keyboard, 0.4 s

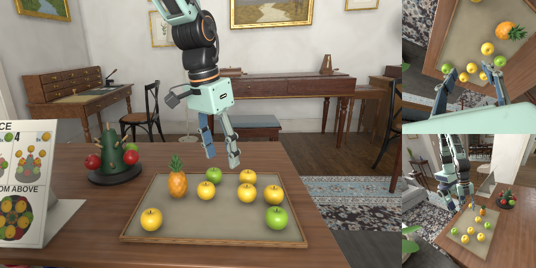R 37 244 549, 17 98 10, -62 3 78, 70. Base. Camera 417, -2 33 94, 100 5 0

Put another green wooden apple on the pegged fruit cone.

> d81 f35 s34 i7 e9 l9
